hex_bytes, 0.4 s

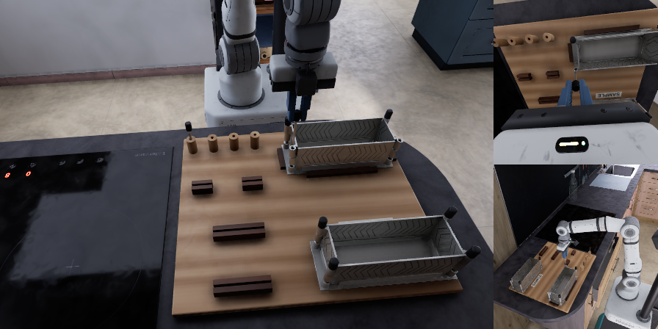R 90 426 499, 0 100 0, 100 0 8, 13. Base. Camera 626, -2 76 65, 100 2 0

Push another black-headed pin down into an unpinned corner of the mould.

8048018677E5807800FF3800800800
